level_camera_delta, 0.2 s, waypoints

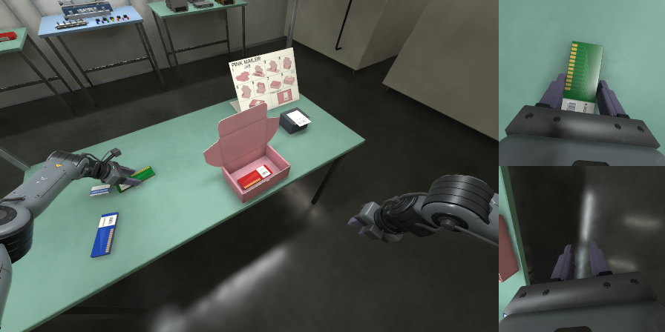R 333 567 208, -4 97 23, 74 19 -65, 30. L -512 689 474, 34 86 37, 63 8 -77, 58. Base. Head 8 52. Camera 711, 0 79 61, 100 0 0

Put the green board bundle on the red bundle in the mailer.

R500500500 L504481499500500500494 B500500500
